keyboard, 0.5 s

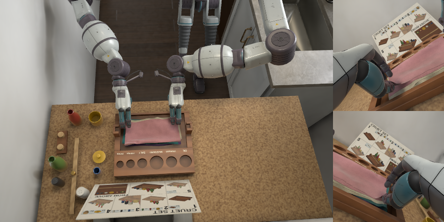R -147 1150 452, 5 84 -54, 5 -54 -84, 18, tips 21 38 153, 30 78 154, 6 77 155. L 75 1149 470, 3 84 -54, -4 54 84, 17, tips 21 -39 153, 30 -76 155, 6 -77 154. Base. Camera 1214, 3 91 41, 100 -3 0

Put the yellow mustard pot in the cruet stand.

R> r3 w7 L> r4 w8
